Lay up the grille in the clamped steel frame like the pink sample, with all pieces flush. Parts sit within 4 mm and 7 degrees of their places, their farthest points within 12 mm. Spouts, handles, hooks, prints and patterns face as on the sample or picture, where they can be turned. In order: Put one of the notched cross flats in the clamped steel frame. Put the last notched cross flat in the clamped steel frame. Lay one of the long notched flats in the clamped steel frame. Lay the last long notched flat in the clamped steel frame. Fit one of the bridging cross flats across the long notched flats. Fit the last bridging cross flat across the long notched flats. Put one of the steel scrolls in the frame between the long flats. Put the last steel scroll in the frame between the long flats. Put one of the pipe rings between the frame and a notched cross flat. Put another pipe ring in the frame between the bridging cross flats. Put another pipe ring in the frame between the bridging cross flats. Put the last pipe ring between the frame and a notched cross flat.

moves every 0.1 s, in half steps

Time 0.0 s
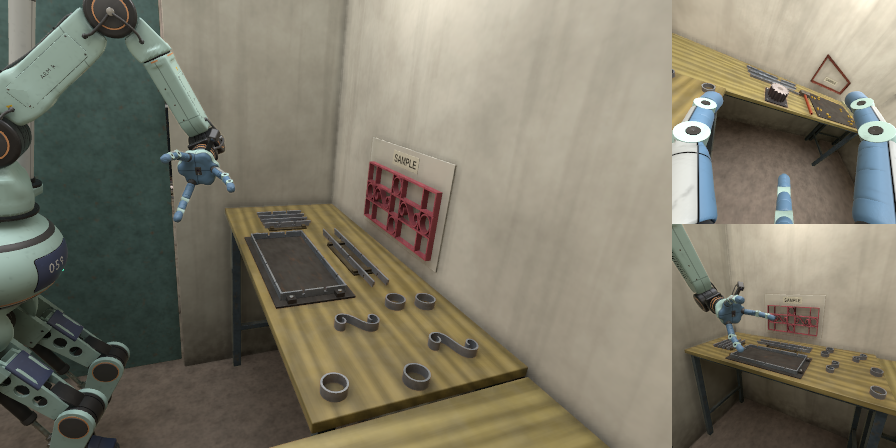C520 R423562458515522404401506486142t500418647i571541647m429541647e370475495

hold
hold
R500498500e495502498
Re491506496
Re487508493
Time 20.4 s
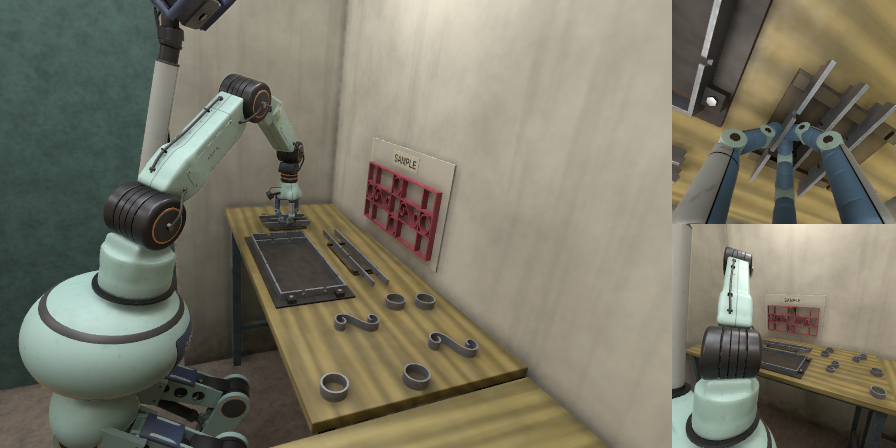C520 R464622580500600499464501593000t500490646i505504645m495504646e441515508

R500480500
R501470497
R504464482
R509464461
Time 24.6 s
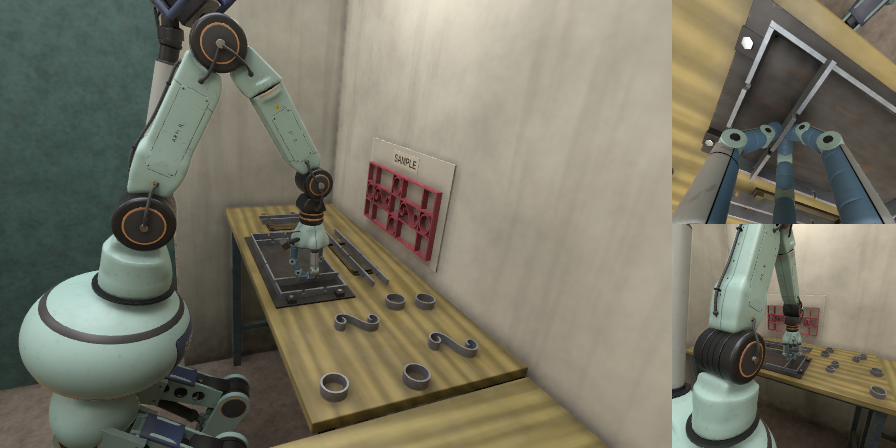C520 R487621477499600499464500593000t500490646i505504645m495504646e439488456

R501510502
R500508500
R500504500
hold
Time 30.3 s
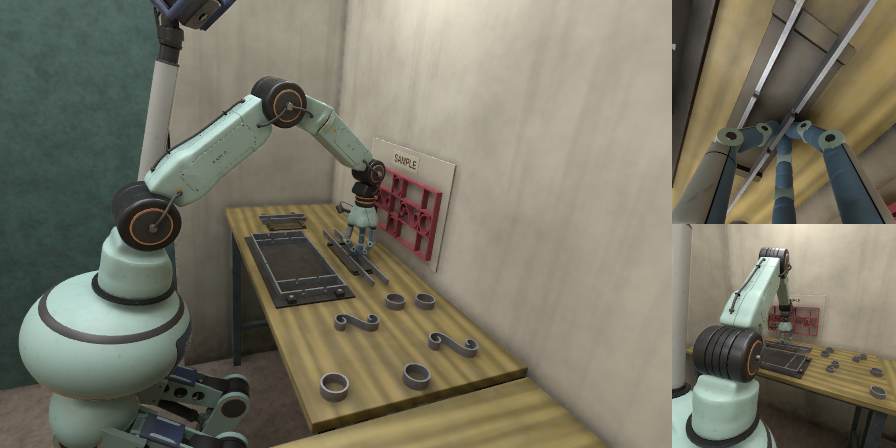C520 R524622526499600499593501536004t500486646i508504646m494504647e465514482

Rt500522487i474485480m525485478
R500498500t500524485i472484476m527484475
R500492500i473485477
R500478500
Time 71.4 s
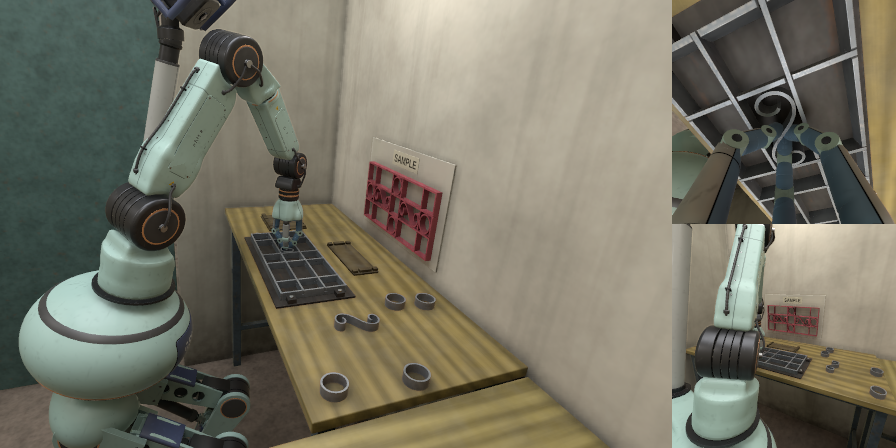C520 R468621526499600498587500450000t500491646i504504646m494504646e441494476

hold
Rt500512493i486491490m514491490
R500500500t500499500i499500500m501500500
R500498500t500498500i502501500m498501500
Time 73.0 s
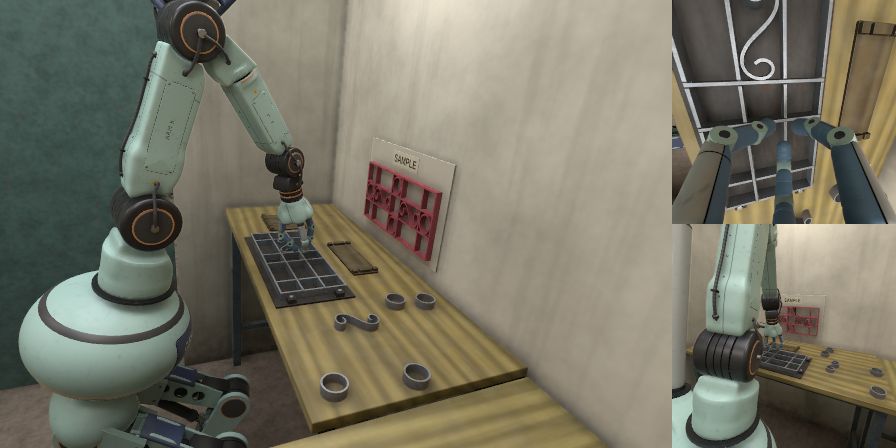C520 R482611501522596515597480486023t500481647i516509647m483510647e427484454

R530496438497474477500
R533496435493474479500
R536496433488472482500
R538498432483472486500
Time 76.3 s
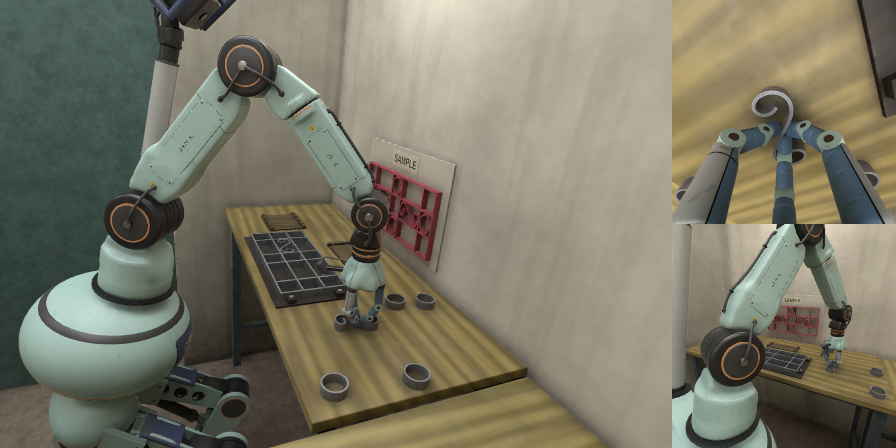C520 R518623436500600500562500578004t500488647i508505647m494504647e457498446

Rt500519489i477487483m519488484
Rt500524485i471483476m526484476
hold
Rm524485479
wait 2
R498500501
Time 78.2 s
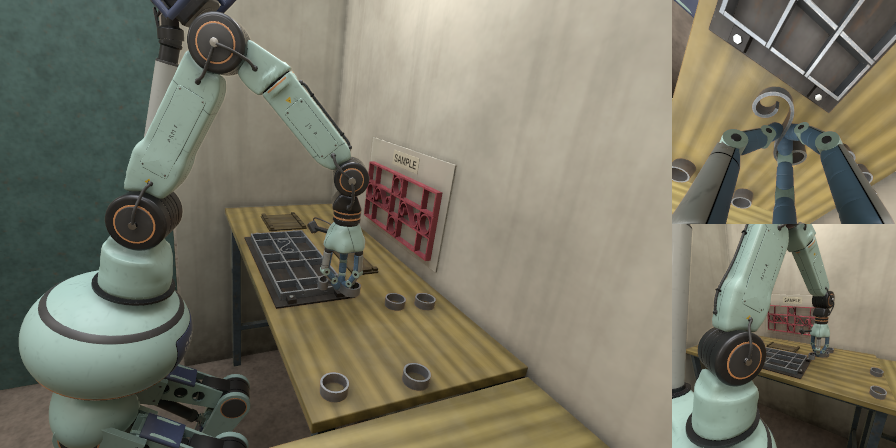C520 R507610453500600499592501540000t500491646i505504646m495504646e442489451

R470494546500536500500
R470496546501536502500
R470496546501536502500
R469498544500536500500
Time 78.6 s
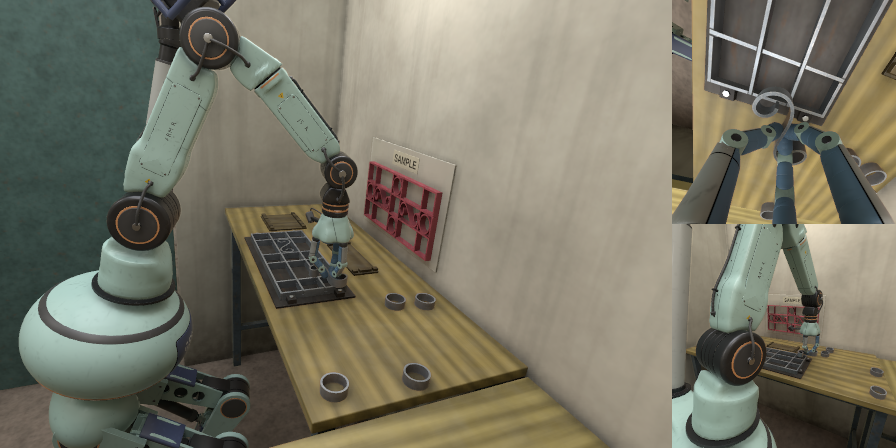C520 R500609462499600499599501514000t500491646i505504646m495504646e437487452

R469498544502536499500
R469500544502536499500
R470502546500536500500
R470504546501536502500
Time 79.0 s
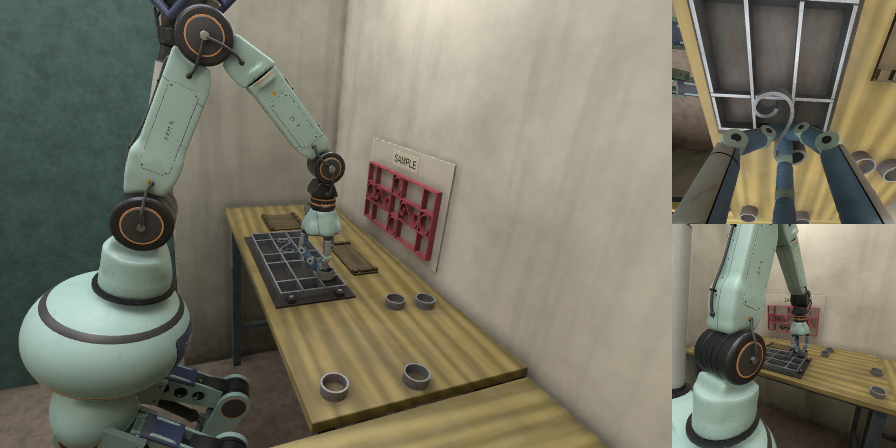C520 R493609472500600498599500487000t500491646i505504646m495504646e434486453

R468504547503536501500m525485479
R469506548500536500500
R468508547500536500500
R469512544500534500500
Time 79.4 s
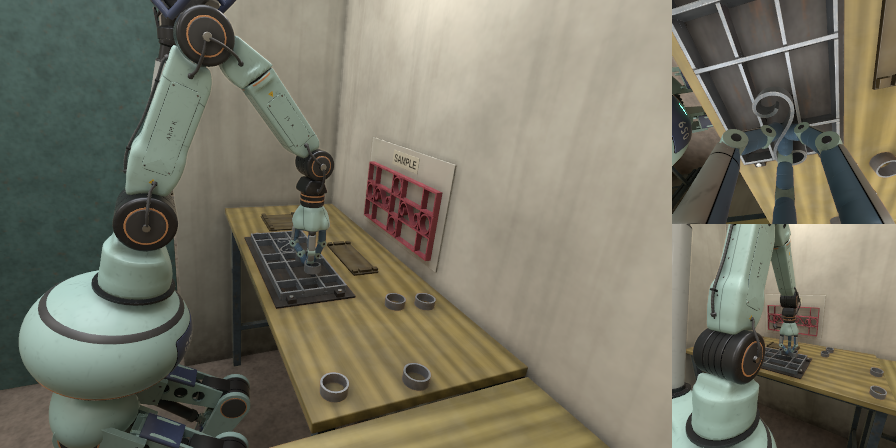C520 R486611483499600498592500461000t500491646i505504646m495504646e433486455

R474516537502528499500
R485518526503520501500
R491516516501514502500
R497508506500508500500
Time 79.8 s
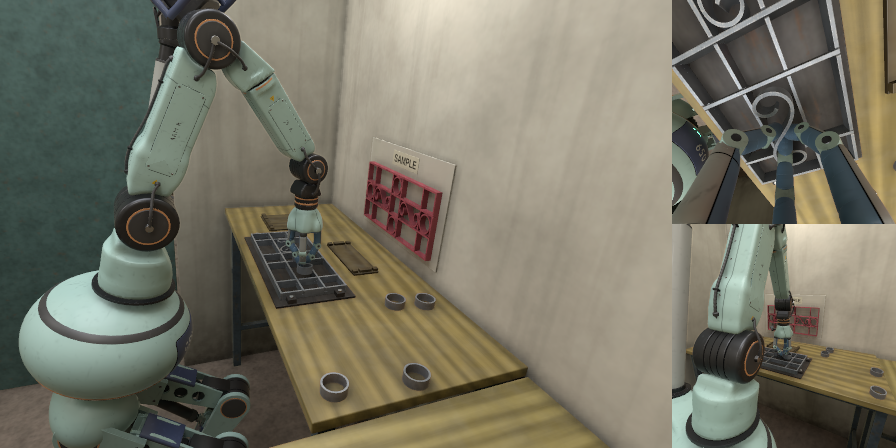C520 R483615488499600499586500448000t500491646i505504646m495504646e434487457

R498502501
hold
hold
R500502500498504501500
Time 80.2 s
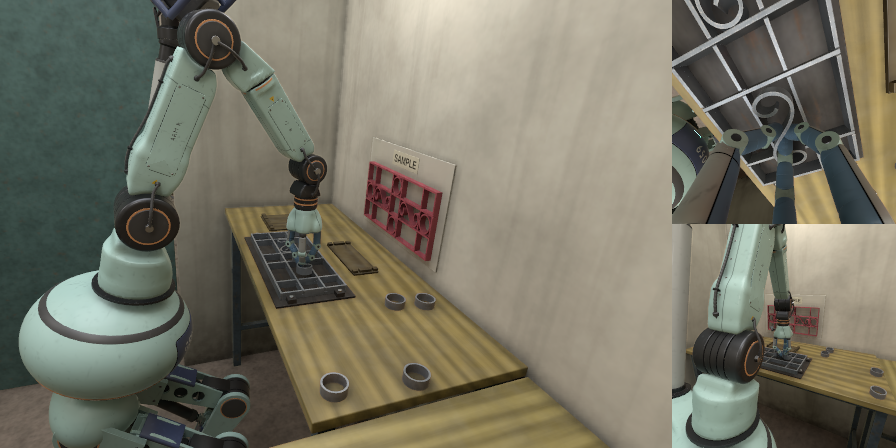C520 R483615487499600499585500448000t500491646i505504646m495504646e434487457

R500504500496506502500
R500506500498504501500
R500506500
R500506500
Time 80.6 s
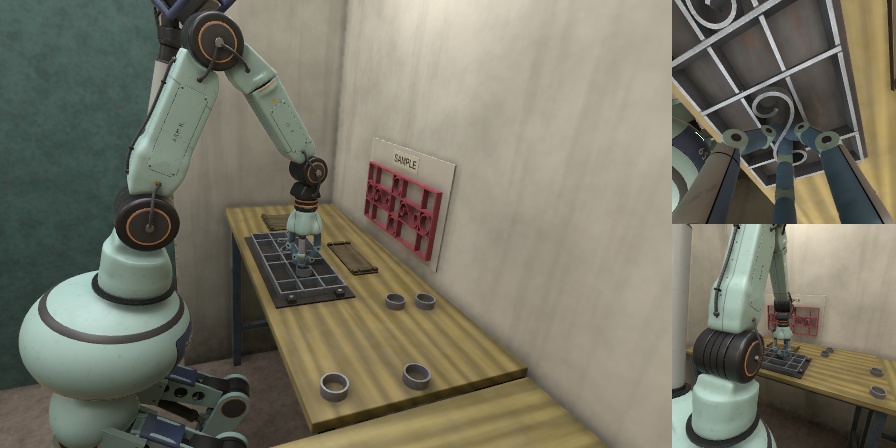C520 R483616487499600497584500445000t500491646i505504646m495504646e436487458

R500506500
R500508500
R500508500
R500512500
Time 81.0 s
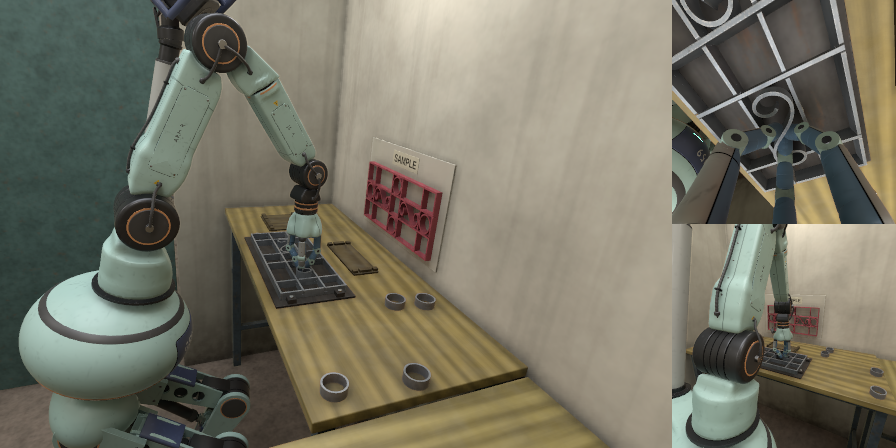C520 R483618487499600497584500445000t500491646i505504646m495504646e437488458

R500514500t499522485
R500514500
R498512501
R498510501
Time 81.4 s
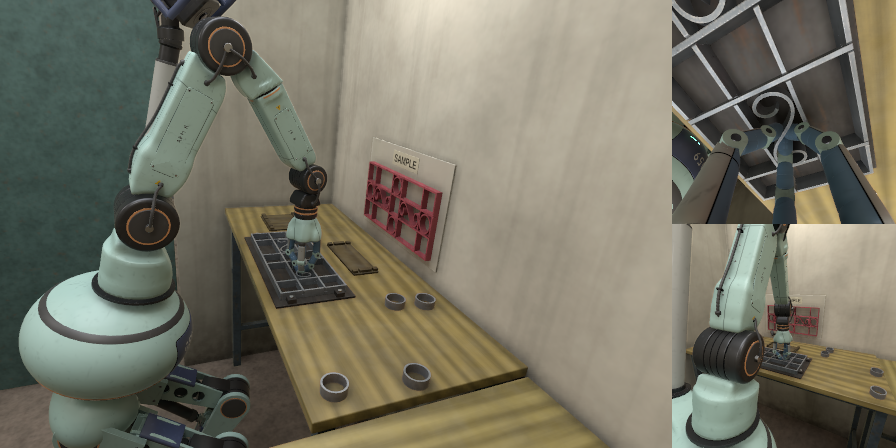C520 R483621488499600497584500445000t500491646i505504646m495505646e439489460

R500506500t499522486
Rt499522486
R500504500t499522486
Rt499522486
Rt499522486i473484477
Rt500517490i479488484m519488486
Rt500506497i492495495m507496496
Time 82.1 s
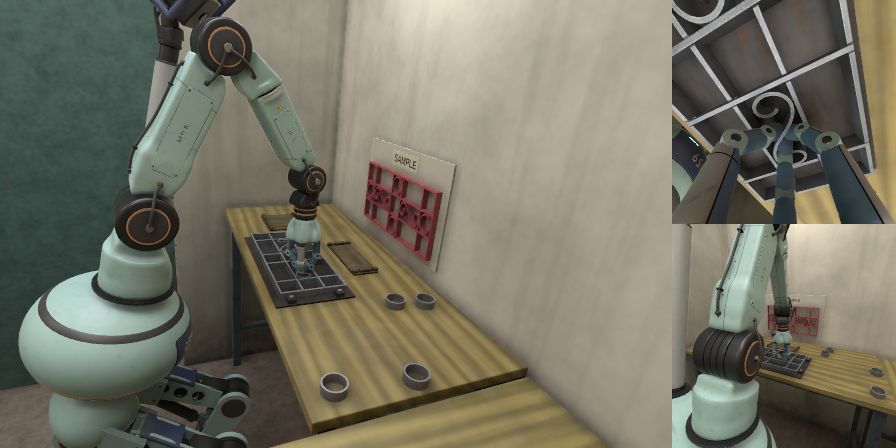C520 R483621488499600498584499445000t500491646i505504646m495505646e439489460

R500502500t500499500i501500500m499500500
R500500500t500497500i503502500m498502500
R502496499t500496500i504502500m496502500
R502484499t500483499i518510500m484509500
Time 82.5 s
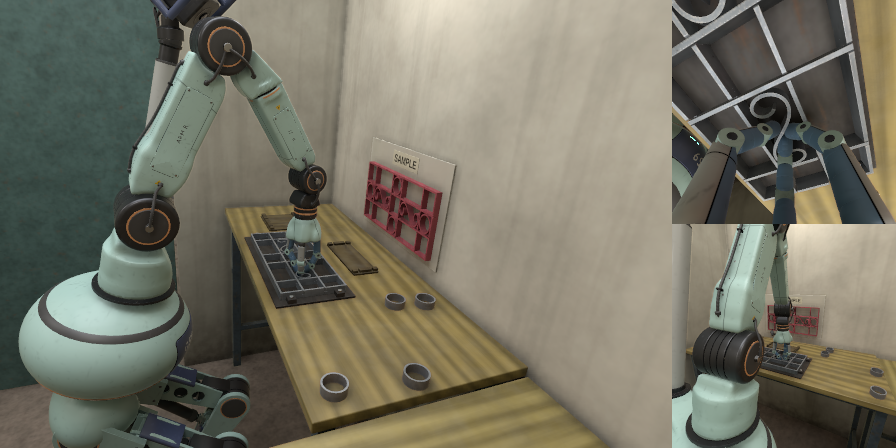C520 R483621487499600498584499445007t500486647i508506646m492506646e439489460

R501474497t500474499i530516499m471516499
R508466485501500497500t500475500i527515500m474514500
R520462469503500494500t500486500m481510500
R533466443504500486500i507504500m492504500
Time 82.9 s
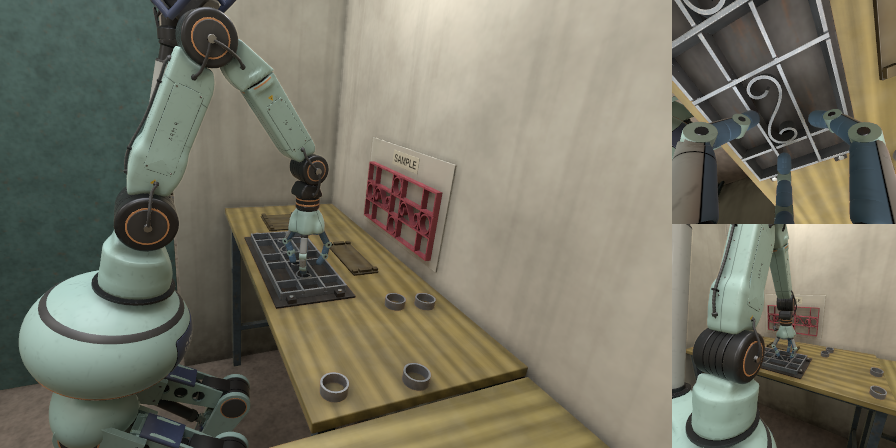C520 R486613483502600499584498445065t500460646i536521646m465521646e434486456

R545472423505500479500i501500500m498500500
R553478412505500472500m501499500
R554484410504500466500
R554488407501500463500
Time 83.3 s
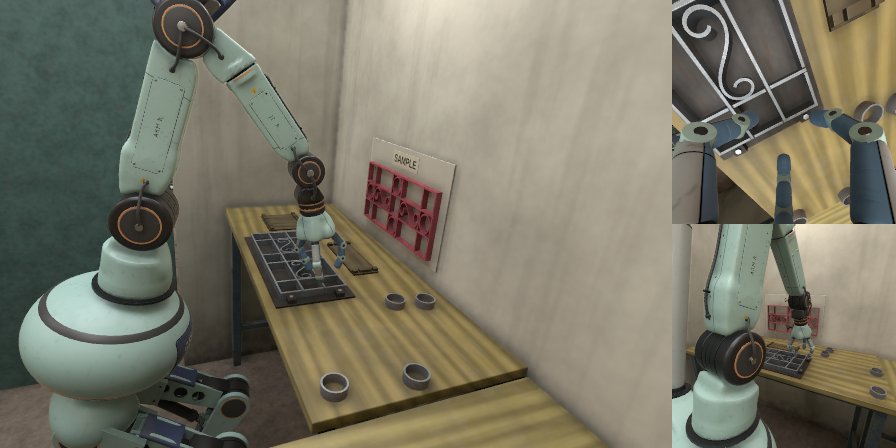C520 R498609464524597504582482445066t500460646i536520646m465520646e426483451

R556492406497500465500
R557494408495502473500
R557496408490502482500
R560498404489502488500
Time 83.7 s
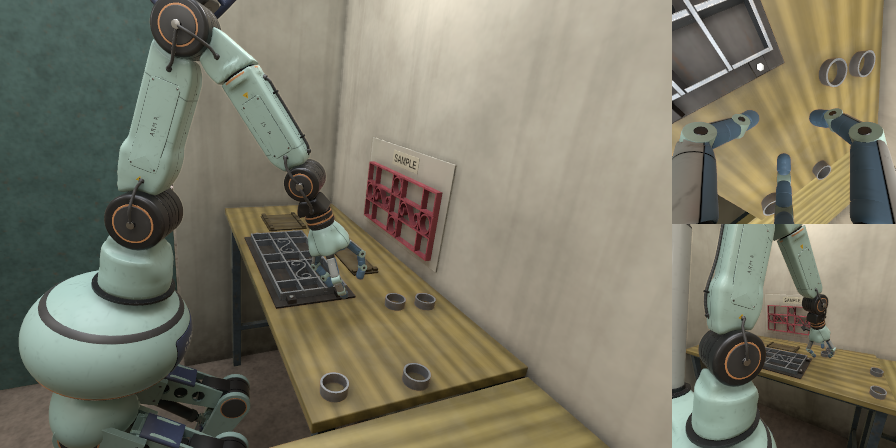C520 R511607445540592500577467445065t500460646i536520646m465520646e427484450

R560502404488502495500
R559502407490502503500
R561504406493502513500
R562506408497502524500
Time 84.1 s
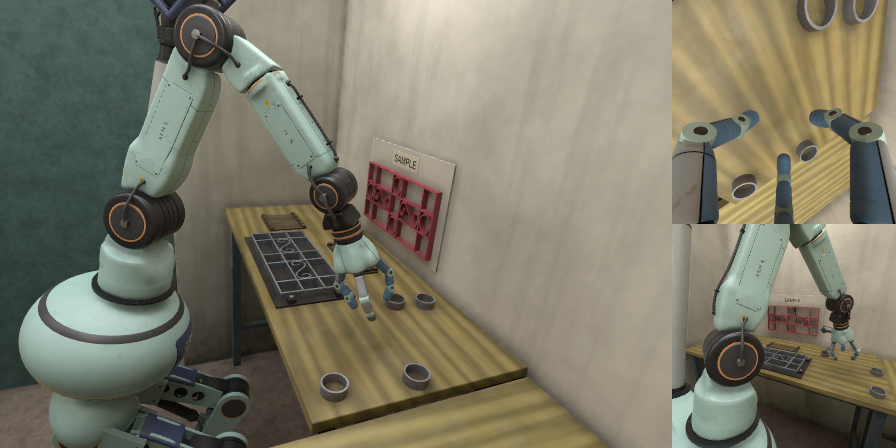C520 R523608425534594495578468446065t500460646i536520646m465520646e439488446

R560508409499502532500
R562510408501502536500
R561512410505500534500
R554516419506500528500
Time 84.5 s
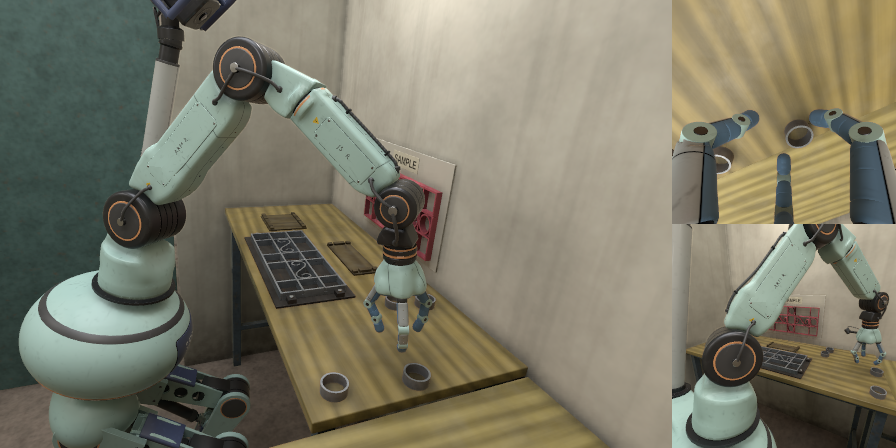C520 R536610405509600498583491445065t500460646i536520646m465520646e459500436

R548520429505500522500
R534524450503500514500
R522524470502500508500
R510514485
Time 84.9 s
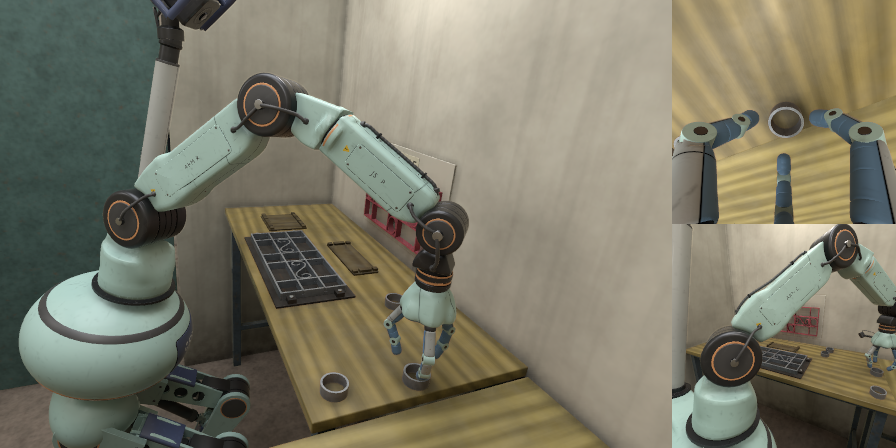C520 R542616395499600501584502445065t500460646i536520646m465520646e471513428

hold
hold
hold
hold
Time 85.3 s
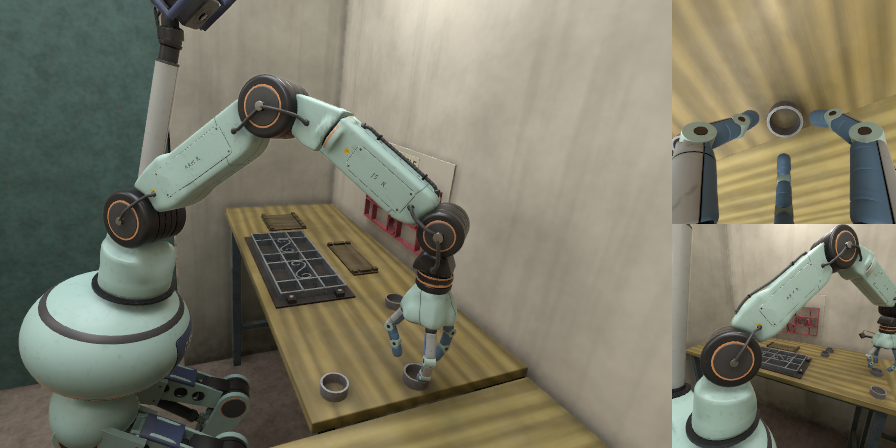C520 R542616395499600500584501445065t500460646i536520646m465520646e471514427

R501512502t500504500i496498500m504498500
R501526502
R501528502t500504500
R498524501t500504500i496498500m504498500
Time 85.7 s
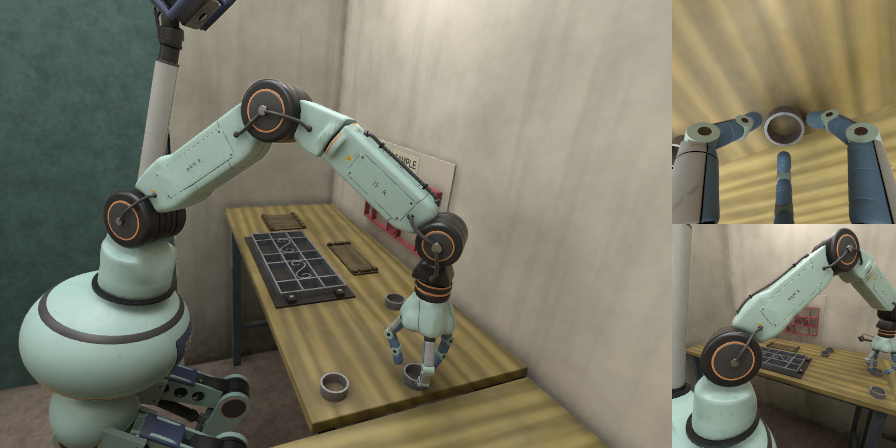C520 R542620396499600500584501445057t500464646i532518646m468518646e473515427

R498518501t500504500
R500512500t500504500i497498500m504498500
Rt500504500i497498500m503498500
Rt500504500i497498500m503498500
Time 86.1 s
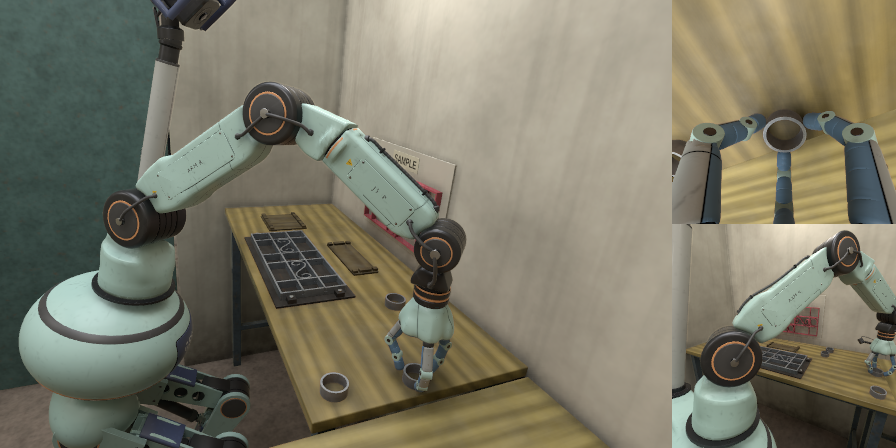C520 R542622396499600500584501445049t500469646i529516646m472516646e473516427

Rt500504500i497498500m503498500
Rt500499500i497498500m499500500
Rt500504499i495497499m506497499
Rt500514495i483490493m518490493
Rt500524490i473485486m529483485
Rt500526488i470483483m531482482
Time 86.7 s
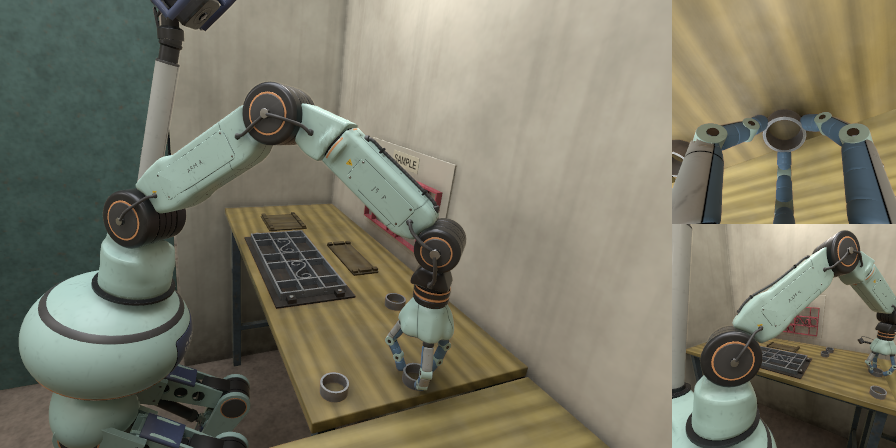C520 R542623396499600500584501445043t500472646i526514646m474515646e473516427

hold
R500498500t500524489
R500492500m530481482
R500480500
R498470501
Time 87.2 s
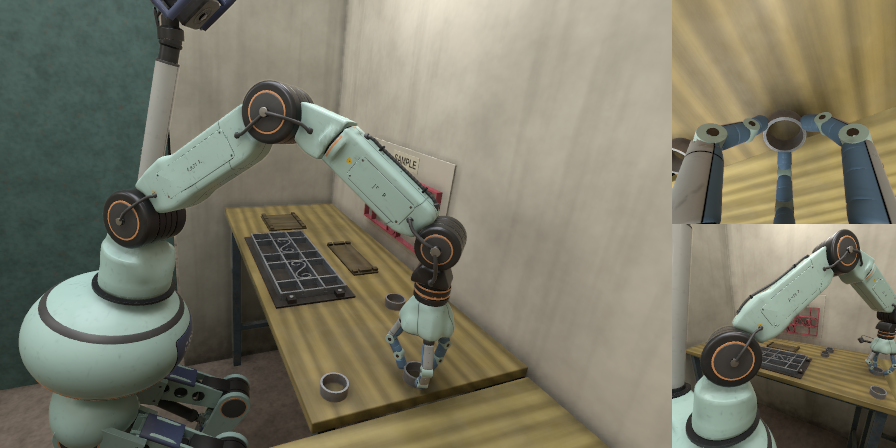C520 R542621396499600500584501445043t500472646i526514646m474516646e473515427

R491462512
R480460527
R466464550
R453470569
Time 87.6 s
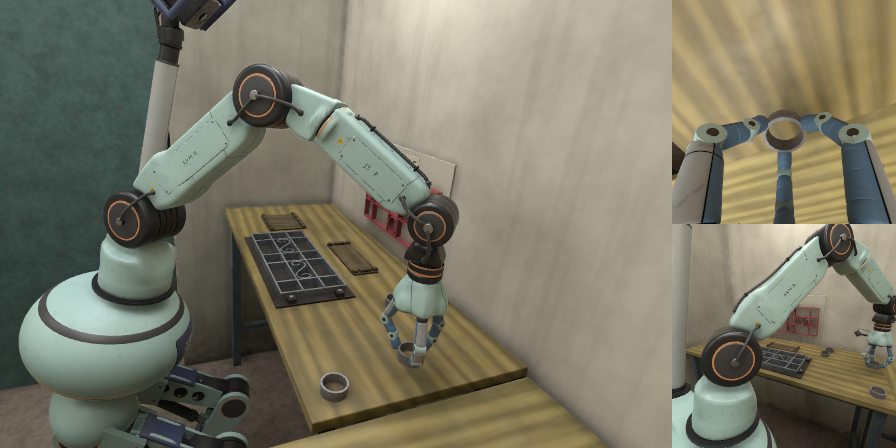C520 R538613401499600500584501445043t500472646i526514646m474516646e467508431

R446476577
R443484581
R443490583
R443492583
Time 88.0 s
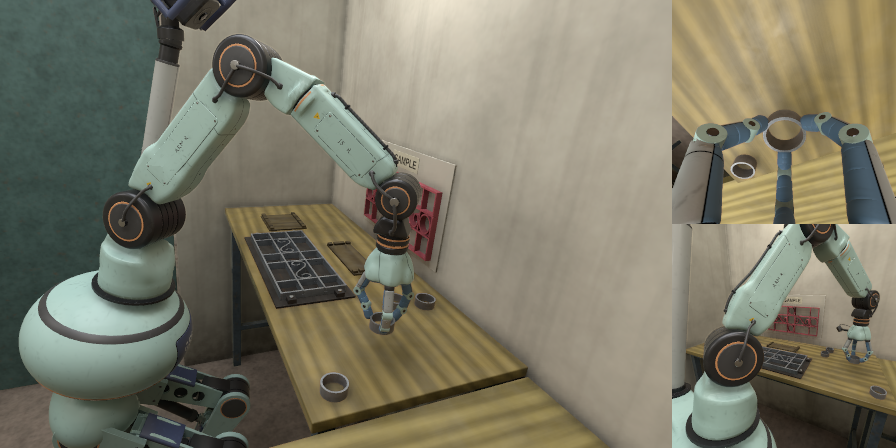C520 R526609419500600500584500445043t500472646i526514646m474516646e456498440

R442494581m529480482
R442494581
R443498583
R441500584
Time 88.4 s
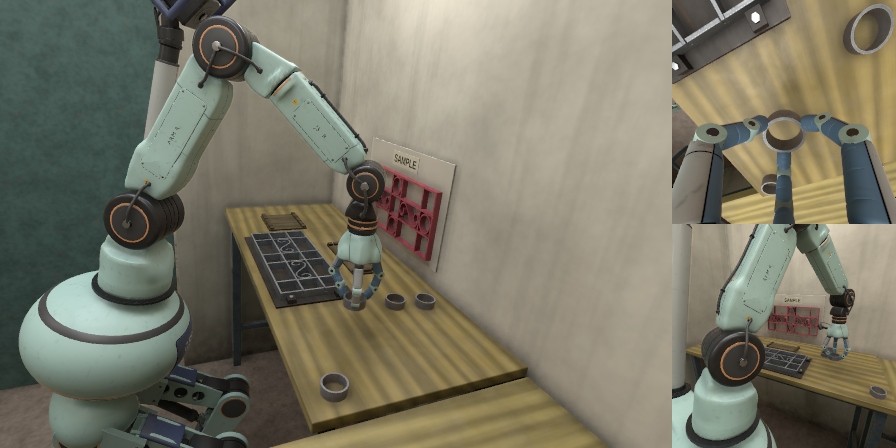C520 R513608437500600500584500445042t500472646i525515645m474515646e445491447

R442502581
R441504584
R443508583
R444510582
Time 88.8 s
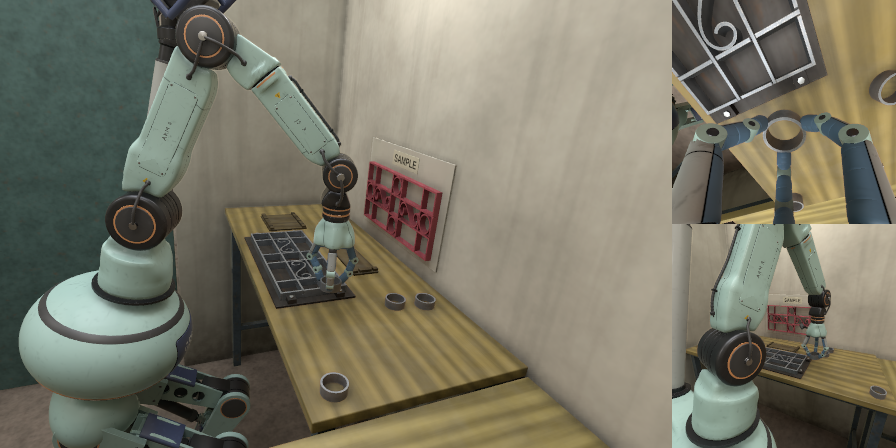C520 R500609455500600499584500445042t500472646i525515645m474515646e436487451

R450512572
R458516561
R470518541
R482518526
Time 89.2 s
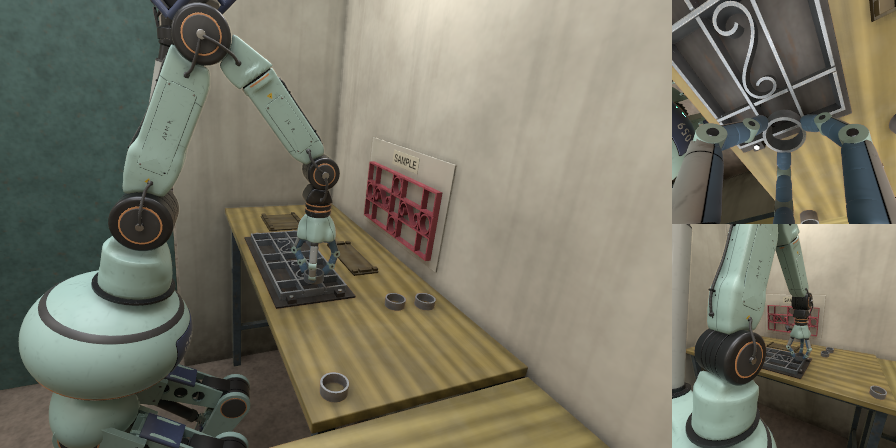C520 R491612468500600499584500445042t500472646i525515645m474515646e433486453

R492510511
R497502504
hold
hold
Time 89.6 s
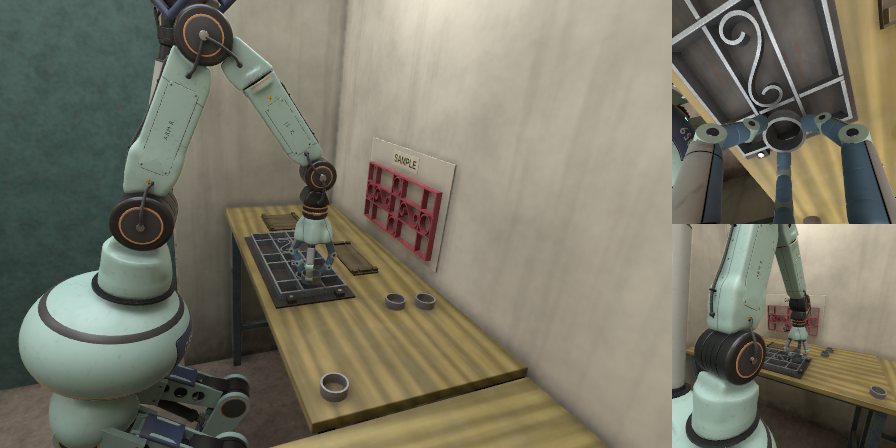C520 R489614470499600500584501445042t500472646i525515645m474515646e434486453

R503502501
R503506501497500499500
R501508502
R500506500
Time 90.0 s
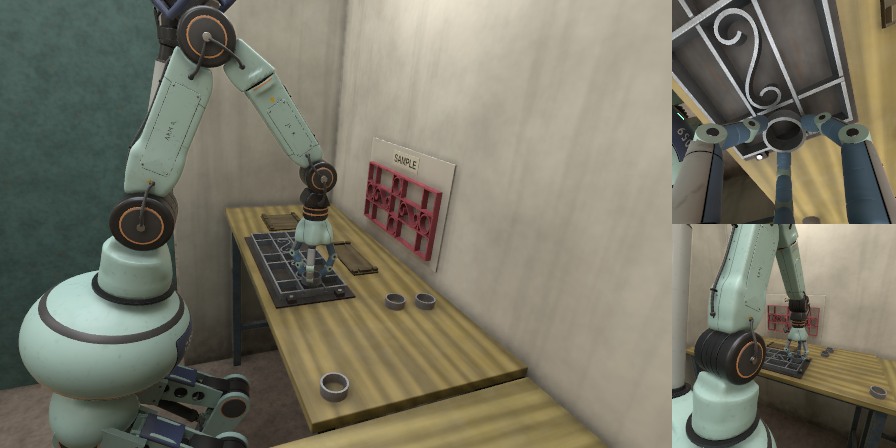C520 R490615470500600499584500445042t500472646i525515645m474515646e435486453

R500506500
R500508500
R500510500
R500508500
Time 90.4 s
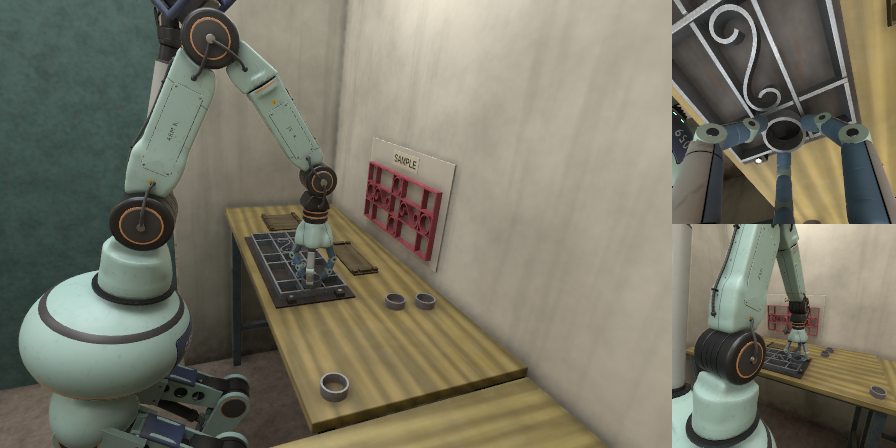C520 R490617470500600499584500445042t500472646i525515645m474515646e436487454

R500506500
hold
R500502500
hold
hold
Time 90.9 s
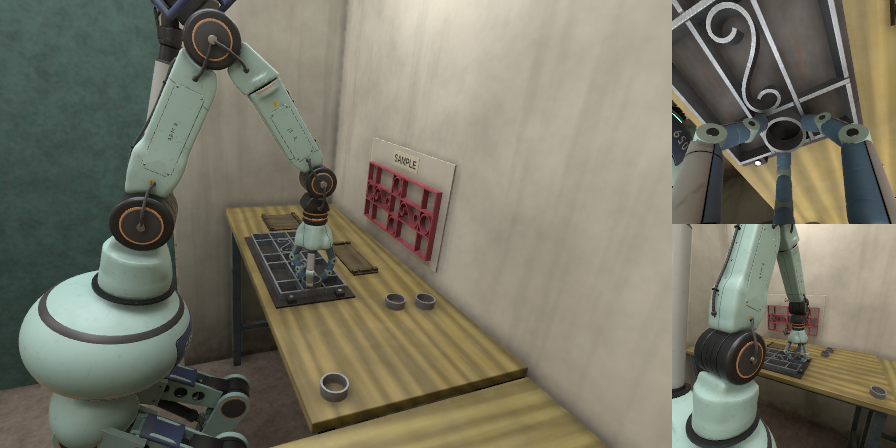C520 R490618470500600499584500445043t500471646i525515646m474515646e437487454

hold
R500502500t500512496i485491494m516489493
Rt500501500i499500500m501500500
R500502500t500498500i502501500m498501500
Rt500496500i503502500m497502500
R500498500t500490500i508504500m493504500
R500492500t500489500i509505500m491505500
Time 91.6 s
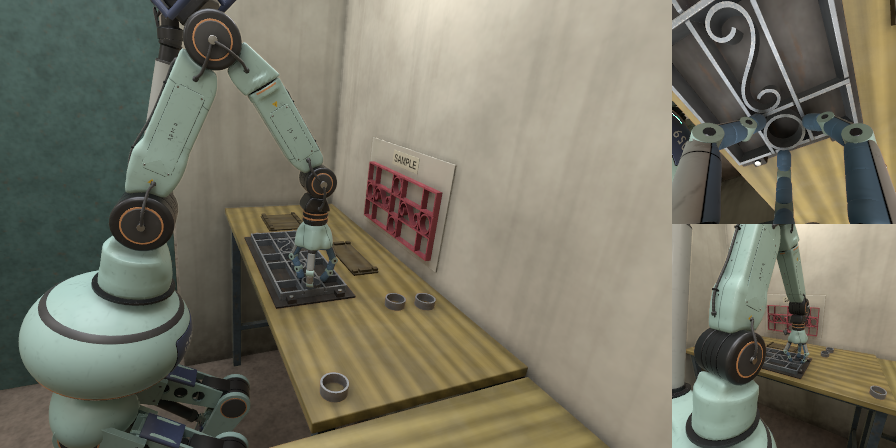C520 R490618470500600499584500445051t500467646i529517646m471517646e437487454

R498482501i506504500m493503500
R498474496499500498500t500497500m497501500
R502470478500500496500i500500501
R506472456502500492500t500501501
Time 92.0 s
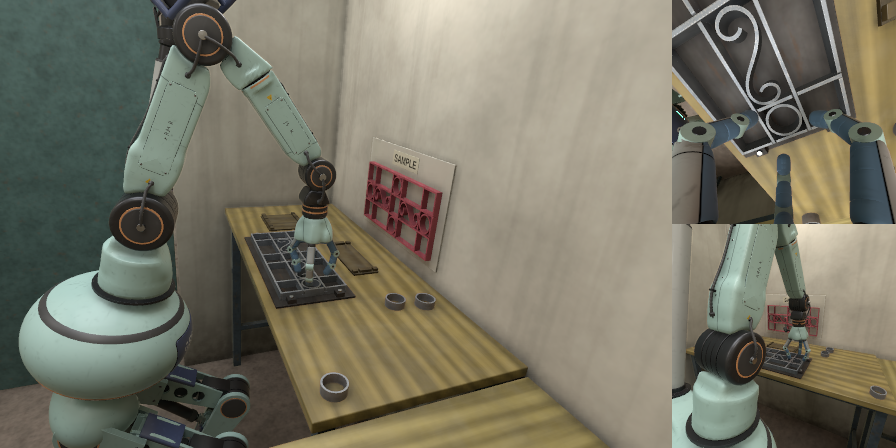C520 R490613468501600499584498445066t500459646i535521646m464520646e432485453

R510476431503500485500
R513482411501500477500
R513488402497500470500
R514492399494500464500
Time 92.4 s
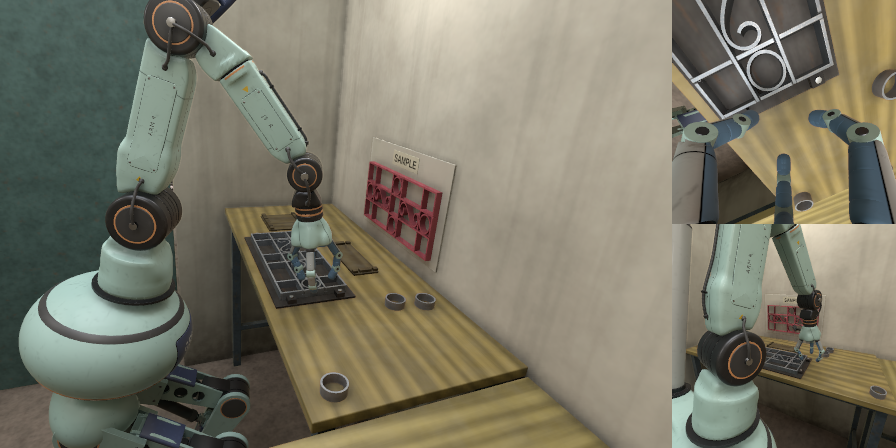C520 R493608450517598500582486445065t500460647i535520647m464520646e423483450

R512496400491500466500
R514498395488502473500
R516498391486502487500
R518502390488502502500
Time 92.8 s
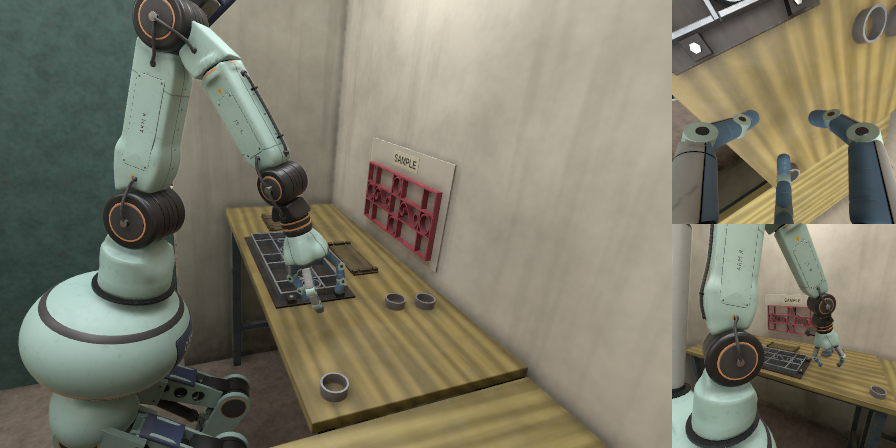C520 R497607428535593494578467446065t500460647i535520647m464520646e421482450

R521506391494502519500
R523506392500502530500
R521510391505502534500
R520514394507500535500
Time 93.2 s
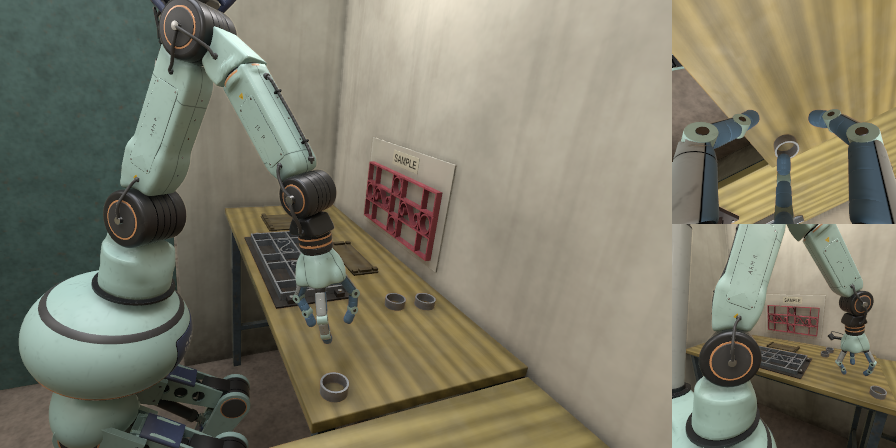C520 R501609405517598494582482446065t500460647i535520647m464520646e436487443

R518518404508500527500
R515522419507500521500
R511524444505500513500
R507524467502500508500
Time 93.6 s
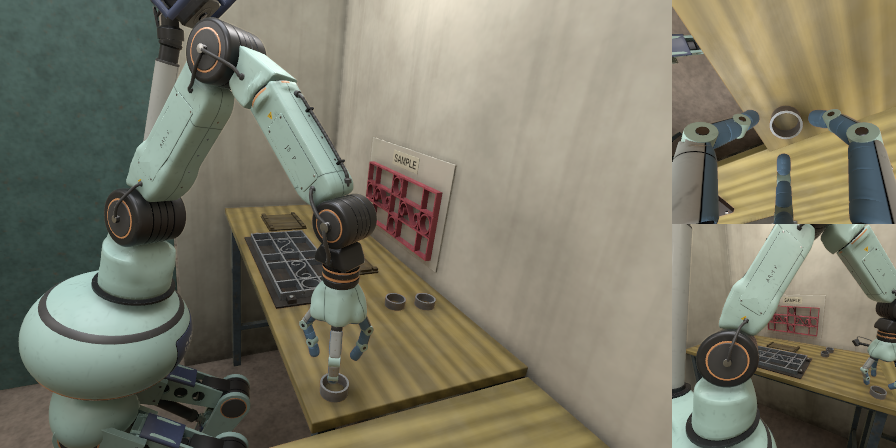C520 R504613388500600500584500446065t500460647i535520647m464520646e450495430

R501516486
hold
hold
hold
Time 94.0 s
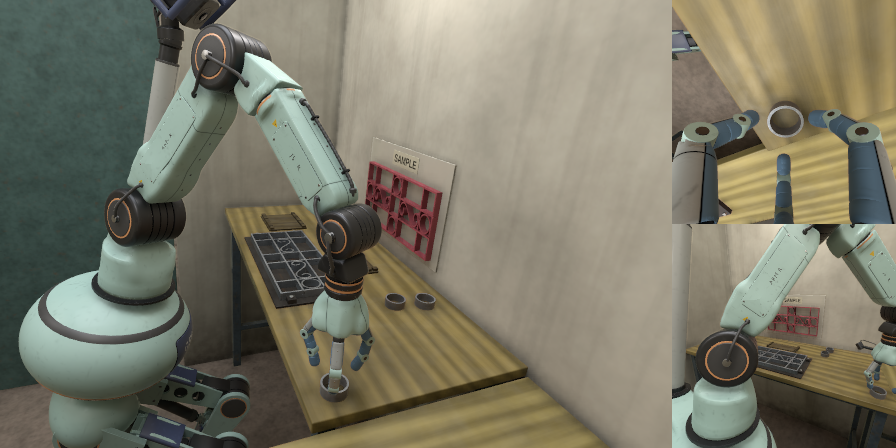C520 R504615386499600500584501446065t500460647i535520647m464520646e452497428

R501512502t500506500i495497500m504498501
R501526502
R501528502t500506500m504498500
R500524500t500506500i495497500m505497500
